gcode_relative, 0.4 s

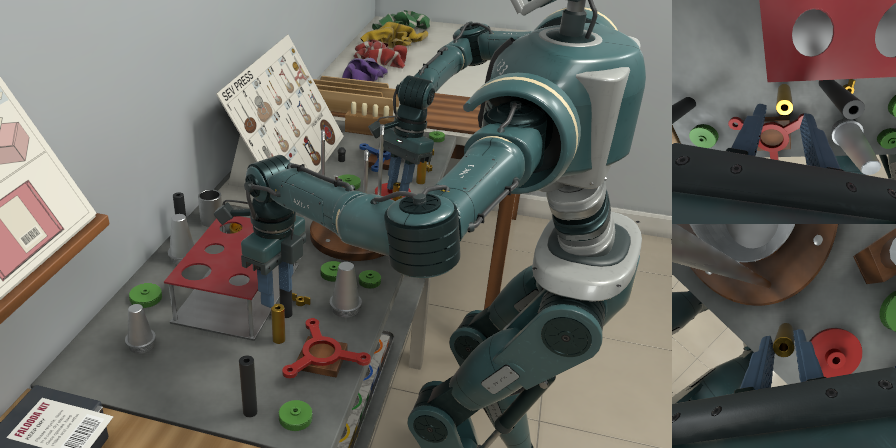R 341 -58 66, 6 17 -98, 94 -34 0, 24. L 353 432 105, 0 0 -100, -9 -100 0, 40. Base. Camera -162 1244 828, 38 -76 -53, -89 -45 1

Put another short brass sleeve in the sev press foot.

T1 G91 G1 X-0.1 Y0.1 Z5.9 A0.0 B0.0 C0.0 S12.4
